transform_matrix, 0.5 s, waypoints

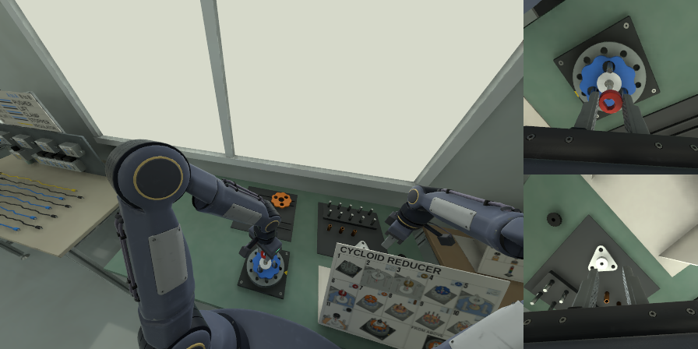R 470 -333 183, 0 0 -100, -78 63 0, 32. L 342 86 132, -1 0 -100, 54 84 0, 31. Base. Camera 55 20 762, 73 19 -65, 25 -97 0
right matrix: -0.631 -0.776 -0.001 0.470 -0.776 0.631 0.004 -0.333 -0.002 0.003 -1.000 0.183; gripper: 0.032
left matrix: -0.844 0.536 -0.005 0.342 0.536 0.844 0.001 0.086 0.005 -0.002 -1.000 0.132; gripper: 0.031
base: 0.000 0.000 0.000

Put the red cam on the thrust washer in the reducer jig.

right matrix: -0.628 -0.778 -0.001 0.470 -0.778 0.628 0.005 -0.334 -0.003 0.004 -1.000 0.183
left matrix: -0.852 0.524 -0.005 0.342 0.524 0.852 0.002 0.085 0.005 -0.001 -1.000 0.086; gripper: 0.000
base: 0.000 0.000 0.001
